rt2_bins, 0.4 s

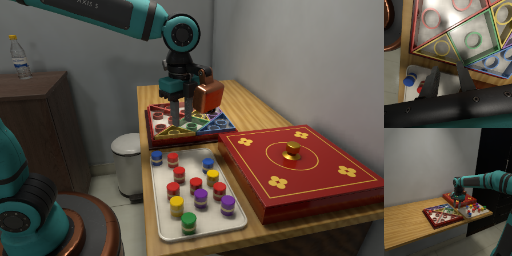R 529 25 77, 0 1 -100, 80 60 0, 33. Camera 499 -579 366, 8 88 -46, 100 -10 0

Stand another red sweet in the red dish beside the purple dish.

0 111 65 125 128 128 128 179
